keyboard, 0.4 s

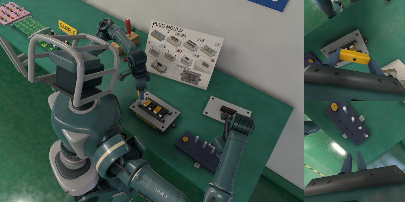R 285 763 341, 0 100 -1, 93 1 36, 16. L -39 789 674, 3 100 1, -19 0 98, 75. Base. Camera 944, 2 79 61, 100 -2 0

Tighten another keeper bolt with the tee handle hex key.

L> r9 s1 e11 x10
